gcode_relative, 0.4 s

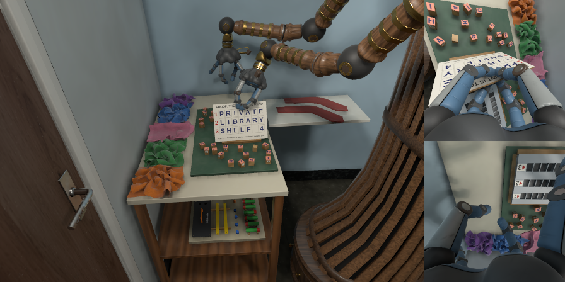R 601 -585 942, 0 0 -100, 66 75 0, 28, tips 0 -24 179, 146 0 158, 0 24 179, -146 0 158. L 552 -251 939, 48 44 -76, 58 49 65, 5, tips 0 12 176, 11 1 175, -1 -12 176, -12 -1 176. Base. Camera 575 835 1484, 9 -83 -55, -100 -6 -8

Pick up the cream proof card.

T2 G91 G1 X-0.3 Y1.0 Z22.7 A0.0 B0.0 C0.0 S0.0
T2 M100 (index) 0.0 -1.1 0.0
T2 M100 (ring) 0.0 1.2 1.0
